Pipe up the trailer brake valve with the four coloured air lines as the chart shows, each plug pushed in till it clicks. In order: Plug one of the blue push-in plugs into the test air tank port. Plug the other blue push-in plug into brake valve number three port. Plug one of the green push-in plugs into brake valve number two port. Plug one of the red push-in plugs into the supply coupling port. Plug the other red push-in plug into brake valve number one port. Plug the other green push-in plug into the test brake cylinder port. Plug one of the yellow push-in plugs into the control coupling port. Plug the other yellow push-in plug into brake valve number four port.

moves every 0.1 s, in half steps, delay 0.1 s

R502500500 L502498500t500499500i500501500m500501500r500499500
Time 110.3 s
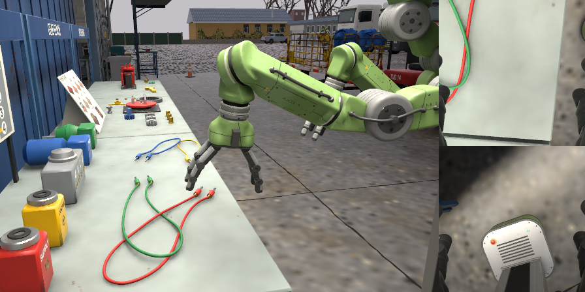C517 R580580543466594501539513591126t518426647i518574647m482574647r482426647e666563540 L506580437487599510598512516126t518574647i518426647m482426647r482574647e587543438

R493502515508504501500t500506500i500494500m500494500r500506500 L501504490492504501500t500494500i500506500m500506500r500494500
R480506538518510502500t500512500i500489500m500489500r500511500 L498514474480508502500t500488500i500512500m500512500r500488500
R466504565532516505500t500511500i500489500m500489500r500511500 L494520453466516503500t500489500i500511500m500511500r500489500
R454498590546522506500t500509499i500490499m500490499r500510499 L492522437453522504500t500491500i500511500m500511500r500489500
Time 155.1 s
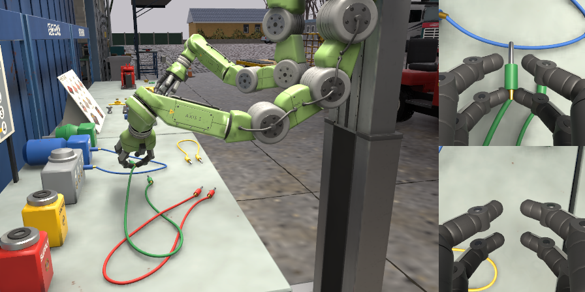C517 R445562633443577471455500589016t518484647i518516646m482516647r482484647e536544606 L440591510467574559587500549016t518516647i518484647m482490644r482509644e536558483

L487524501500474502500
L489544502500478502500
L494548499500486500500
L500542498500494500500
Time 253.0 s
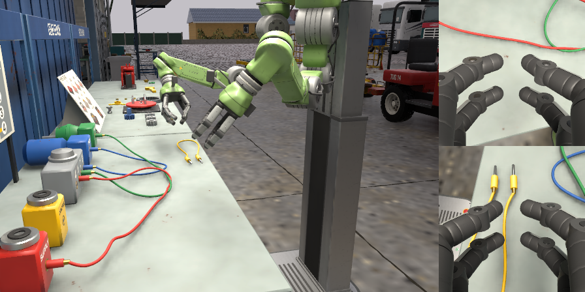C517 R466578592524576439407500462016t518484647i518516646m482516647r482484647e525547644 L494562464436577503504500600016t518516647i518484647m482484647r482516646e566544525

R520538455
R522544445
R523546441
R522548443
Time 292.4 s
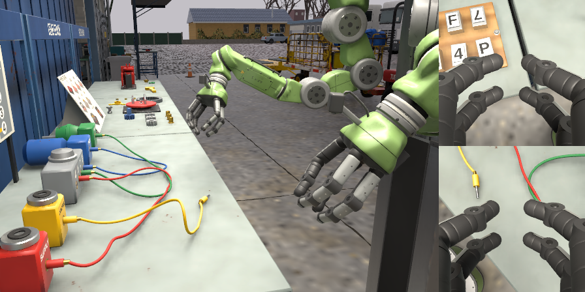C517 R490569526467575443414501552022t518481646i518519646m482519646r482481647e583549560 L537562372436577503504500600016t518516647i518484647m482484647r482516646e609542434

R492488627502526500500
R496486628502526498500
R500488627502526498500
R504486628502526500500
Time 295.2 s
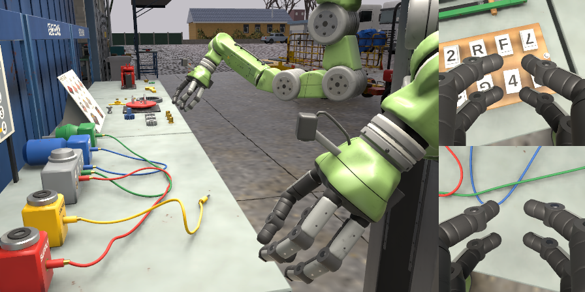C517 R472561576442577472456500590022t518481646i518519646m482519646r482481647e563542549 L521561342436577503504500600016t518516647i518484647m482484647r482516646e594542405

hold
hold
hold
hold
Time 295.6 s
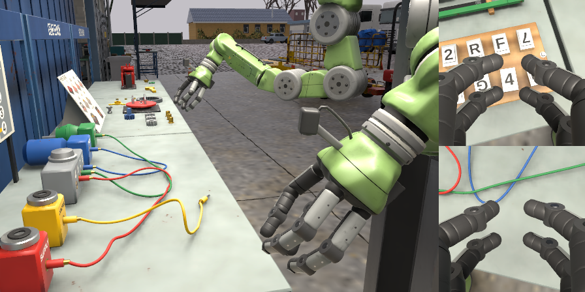C517 R471562576443577472456500590022t518481646i518519646m482519646r482481647e563542549 L521562342436577503504500600016t518516647i518484647m482484647r482516646e593542404

hold
hold
hold
Rt500503500i500497500m500497500r500503500 L493500523500510500500
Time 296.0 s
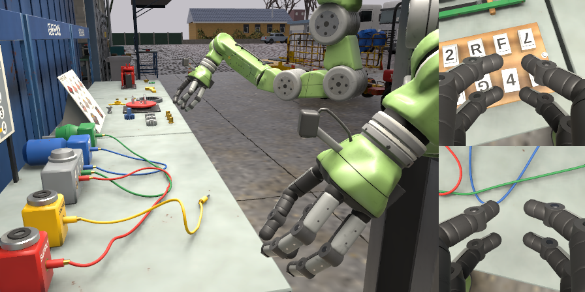C517 R472561576442577472456500590022t518481646i518519646m482519646r482481647e563542549 L521561342436577503504500600016t518516647i518484647m482484647r482516646e593542404

Rt500511496i500484494m500484494r500517493e498498500 L484504546500524500500e493512503
Rt500501500i500498500m500499500r500502500 L476506568500536500500e490510508
Rt500510496i500486494m500486494r500515494 L470508588502546500500e488500510
Rt500496502i500506503m500506503r500494503e500496500 L467506599502552500500e482504508
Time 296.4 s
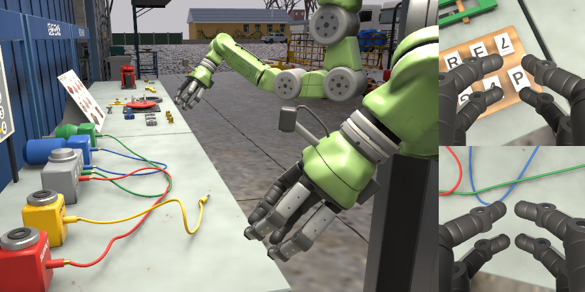C517 R471561576442577472456500590007t518488645i518510644m482510644r482490644e563541549 L515563357439577519529500596016t518516647i518484647m482484647r482516646e592543406

L466508603502552500500e480504508
Re498504502 L467506601502552500500e476496509
Ri500503501 L467506599502552500500e474492509
L465508599502552500500
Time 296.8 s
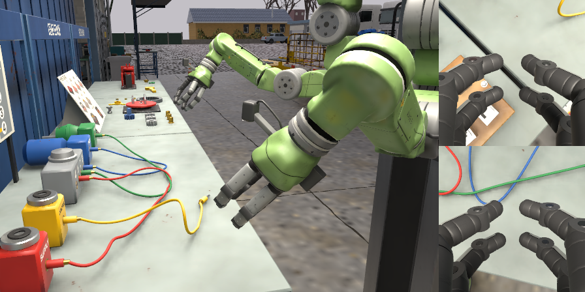C517 R471562576442577472456500590016t518484646i518516647m482516647r482485647e563542549 L508565380450576541563500577016t518516647i518484647m482484647r482516646e587543408

L463506601502552500500
L465508601502552500500
L465508599500552502500
L465510601500550502500
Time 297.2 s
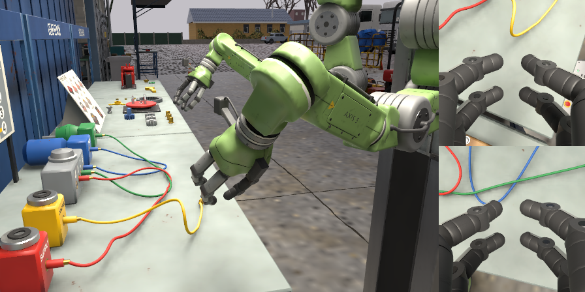C517 R471561576442577472456500590016t518484647i518516647m482516647r482484647e563541549 L500567402470576557588500547016t518516647i518484647m482484647r482516646e578540411

L465512601502550500500
L465516599502550500500
L465516599502550500500
L465518601502550500500e432476525
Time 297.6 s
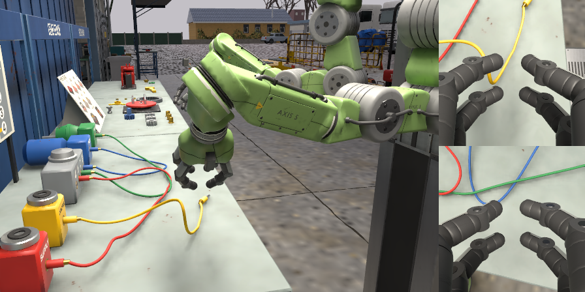C517 R471561576442577472456500590016t518484647i518516647m482516647r482484647e563541549 L492570425494576565600499510016t518516647i518484647m482484647r482516646e566536414

L465518601500550502500e431476528
L468516595500546502500
L472514586502542502500
L477510569502532502500
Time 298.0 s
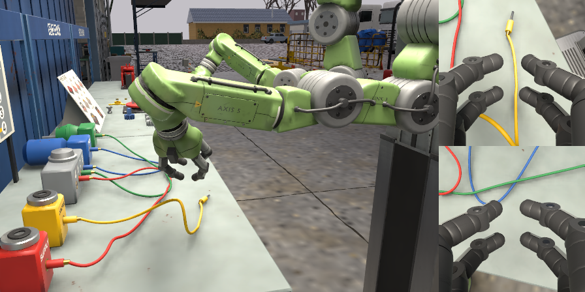C517 R471562577442577472456500590016t518484647i518516647m482516647r482484647e563541549 L485574446518575563596499473016t518516647i518484647m482484647r482516646e550531421

L486508548500522502500
L493504523500512502500
hold
hold
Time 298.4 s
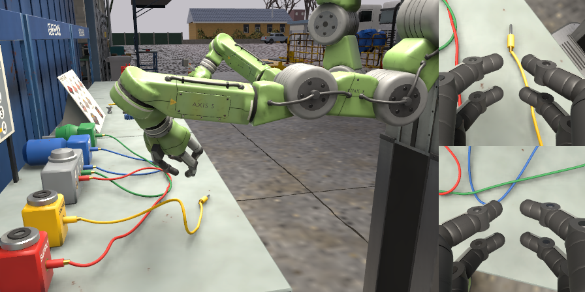C517 R471562577442577471456500590016t518484647i518516647m482516647r482484647e563541549 L483576453525576561593500463016t518516647i518484647m482484647r482516646e544529424

hold
hold
hold
R501498496
hold
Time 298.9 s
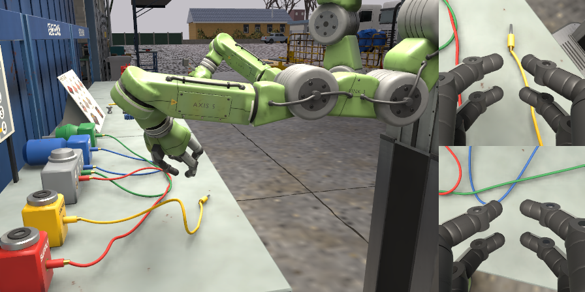C517 R471562577442577471456500590016t518484647i518516647m482516647r482484647e563541549 L483576453524576561593500463016t518516647i518484647m482484647r482516646e545529424

L503498496
hold
hold
hold
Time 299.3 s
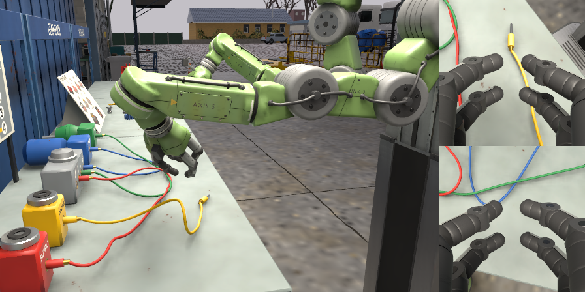C517 R471561576442577471456500590016t518484647i518516647m482516647r482484647e563541549 L483576453524576561593500463016t518516647i518484647m482484647r482516646e545529424

L509512514
L516528530
L521540545
L523546554500498500500
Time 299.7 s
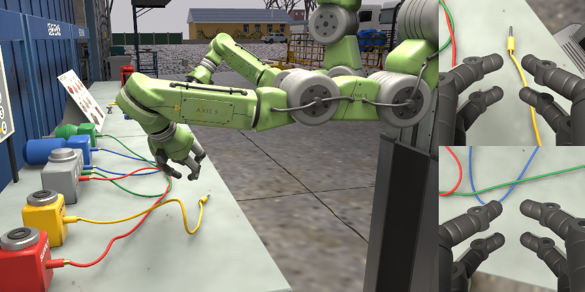C517 R471561576442577471456500590016t518484647i518516647m482516647r482484647e563541549 L485581459524576561593500463016t518516647i518484647m482484647r482516646e547535427

L525552556
L525554556
R503498496 L524556552
L521558545502498500500
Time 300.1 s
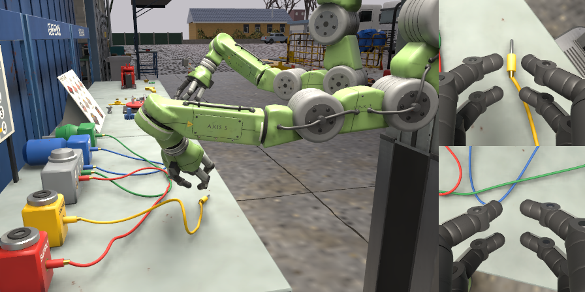C517 R471562576442577471456500590016t518484647i518516647m482516647r482484647e563541549 L490593471524576561593500464016t518516647i518484647m482484647r482516646e552544433

L514550530
L507540514
L505528505
L504520503
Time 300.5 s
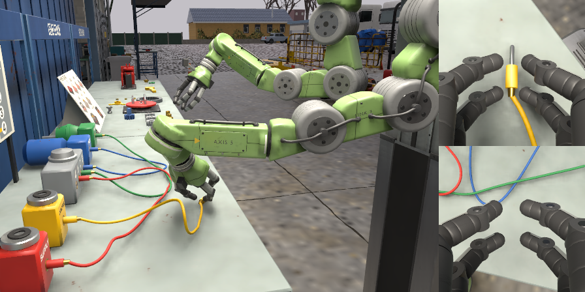C517 R471562576442577471456500590016t518484647i518516647m482516647r482484647e563541548 L492603476524575562593500464016t518516647i518484647m482484647r482516646e554549434

hold
hold
L504498499
hold
